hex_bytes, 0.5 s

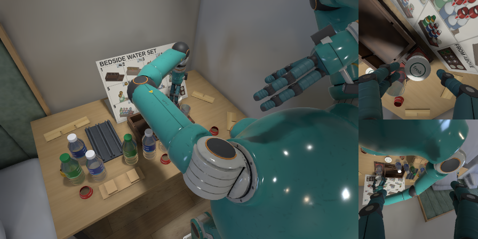R 208 251 325, -62 78 9, -46 -28 -84, 126, tips 0 -75 146, 12 74 147, -12 74 147. L 43 656 747, 0 100 0, 21 0 98, 75, tips 0 47 145, 12 -45 147, -12 -46 147. Base. Camera 775, 6 75 66, 100 -9 0

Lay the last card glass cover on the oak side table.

8008008008008008000008008008008008008008008008008097F689D8008008006EB8007E1800800822800800817800800800800
